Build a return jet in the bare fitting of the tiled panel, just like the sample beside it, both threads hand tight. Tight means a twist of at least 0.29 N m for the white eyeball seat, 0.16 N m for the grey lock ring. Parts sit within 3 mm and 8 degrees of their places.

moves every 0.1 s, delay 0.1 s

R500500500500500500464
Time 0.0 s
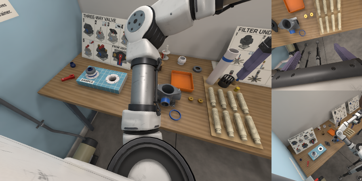C551 R582548297500600500596500473110e509531328

R497507502500498500500
R492517506500496500500
R487531511500493500500
R482542515500490500500
R480548517500488500500e460516504
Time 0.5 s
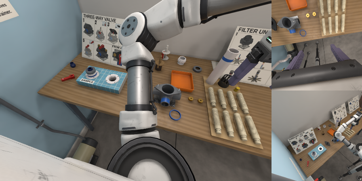C551 R578557300500600500598500480082e504535330

R479550518500487500500e455510498
R478550518500487500500e459514498
R479550517500488500500e465523501
R479550517500488500500
R480550517500488500500
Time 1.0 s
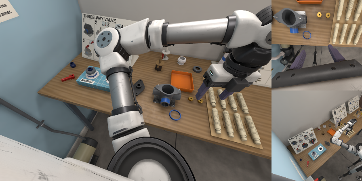C551 R567582309500600500600500501074e484544331

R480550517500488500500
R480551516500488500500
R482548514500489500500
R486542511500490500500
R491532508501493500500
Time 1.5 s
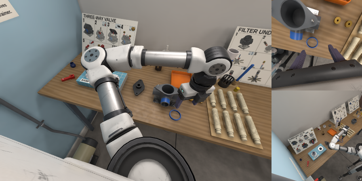C551 R558608316500600500598500522074e470558329

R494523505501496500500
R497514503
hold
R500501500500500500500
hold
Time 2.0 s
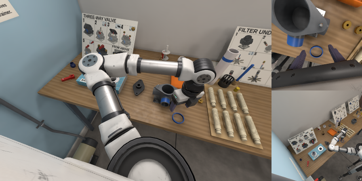C551 R555617318500600500596500527074e466563328

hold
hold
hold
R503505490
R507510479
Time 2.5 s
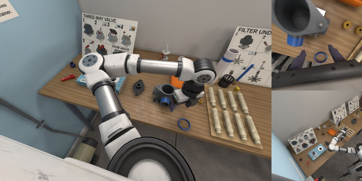C551 R555616318500600500596500527074e466563328

R510514471
R510516470
R508516474
R506516481
R503513490
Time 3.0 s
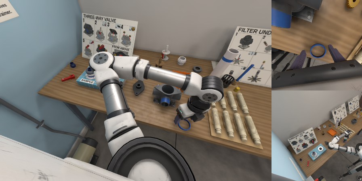C551 R560624304500600500596500527074e473564332

R501510496
hold
R500502500
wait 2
R501500499
R502500498
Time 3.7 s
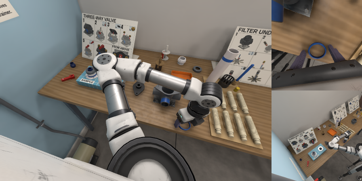C551 R560627302500600500596500527074e475566333

hold
hold
hold
R500500499500500500475
hold
hold
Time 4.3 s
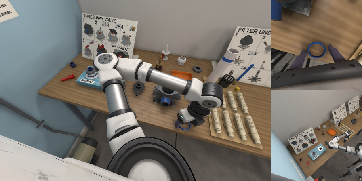C551 R561627302500600500596500527074e476566333

hold
hold
hold
hold
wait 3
R500491500
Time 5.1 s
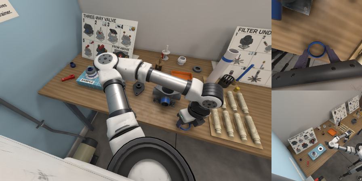C551 R561627302500600500596500527058e476566333

R499481500
R497468501
R493460502
R484455503
R475455505
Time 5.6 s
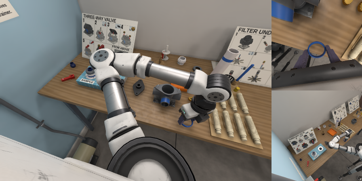C551 R560618302500600500596500527058e474561332

R465460507
R458466509e453486468
R453473510499500501500e447486460
R450478511e446484451
R448483512e447489445
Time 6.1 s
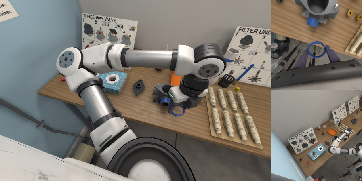C551 R542597306500600500596500527058e454553318

R448487512e453491442
R453491510e462492444
R460494509e472496454
R470496507e482501468
R480498505e489499477
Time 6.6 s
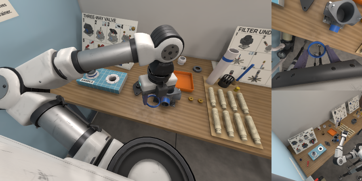C551 R518590311500600500596500527058e432550291

R490499503e495497487
Re499496495
R500500500
hold
B501500500
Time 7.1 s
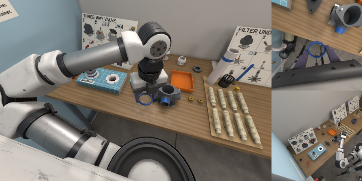C551 R512590313500600500596500527058e429549284

B508502500
B520504500
B536508500
B549510500
B558512500
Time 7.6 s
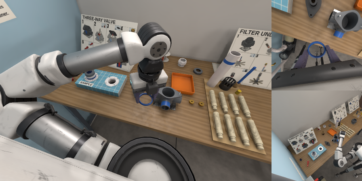C551 R512590313500600500596500527058e429549285

B561513500
B561513500
B556512500
B548510500
B535508499
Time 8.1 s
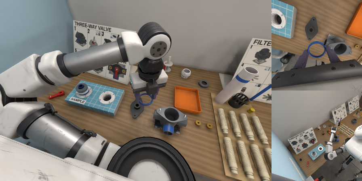C551 R512590312500600500596500527058e429549284

B520504499
hold
hold
hold
hold
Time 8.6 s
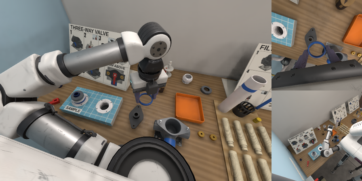C551 R512590313500600500596500527058e429549284

hold
hold
R488503502e493503487
R474507506e487502469
R458511509e482508455
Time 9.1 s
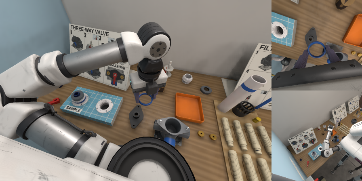C551 R512590313500600500596500527058e428550283

R449514511e483507447
R445516512e485510447
R444517511e491504449
R444518511e493508456
R446520512e494515466
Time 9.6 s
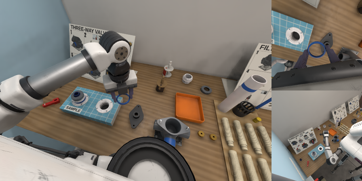C551 R486597318501600499596499527058e420554258

R453521511e495520477
R462521508
R474518505
R485515504
R494509502
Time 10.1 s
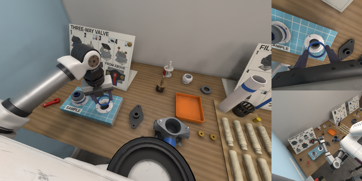C551 R465608322500600500596500527058e418562246

hold
hold
hold
hold
R500508499
R500516498
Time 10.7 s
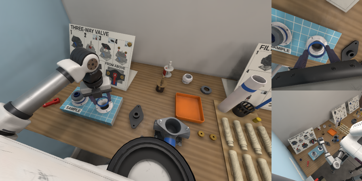C551 R463610323500600500596500527058e418563245

R500517498
R501511499
R501505500
hold
hold
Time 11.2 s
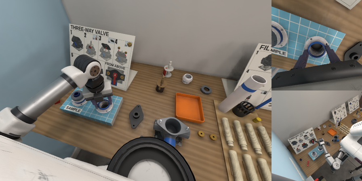C551 R463616322500600500596500527058e418566244

hold
R499501500
R499503500
R499504500
R500504500
R500503500
R500502500
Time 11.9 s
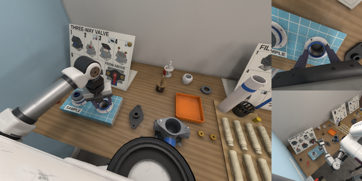C551 R463617322500600500596500527058e418567244

R500500500
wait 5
R500500499500500500515
hold
hold
hold
hold
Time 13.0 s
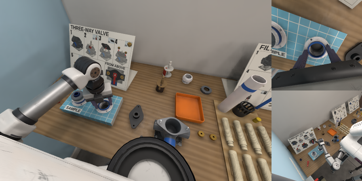C551 R463617322500600500596500527067e418567244

hold
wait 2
R500492500
R502484501500499500500
R515478507500493500500
R530477513500486500500
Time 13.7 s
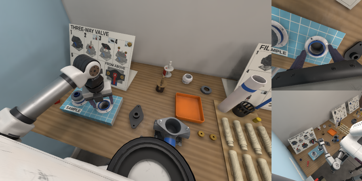C551 R463615322500600500596500527073e418566244

R543478518500482500500
R549480521500481500500
R552483522500480500500
R552485522501480499500
R552486522501480499500
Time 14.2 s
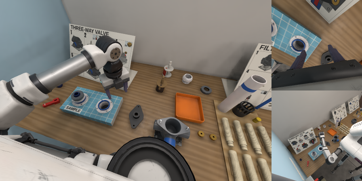C551 R484604331499600499584501554073e422553266

R552487522500480499500
R553487523500480499500e528489554
R553488522501480499500e531493552
R553488522501480499500e534498551
R552488522500479500500e537497548
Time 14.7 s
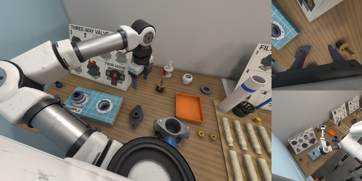C551 R510597342500600500560500580073e435544293

R553488522500480500500e541493543
R553488522501480500500e543495540
R552488522501480499500e544500538
R552489522500480499500e546497533
R553491523500480499500e549492527
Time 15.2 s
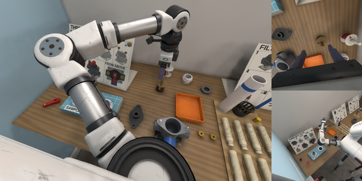C551 R537591354499600500528500596073e456541315

R554493522501480500500e551500527
R553497522501480500500e551509527
R553502523501480499500
R552510523501480499500
R549517521501480500500
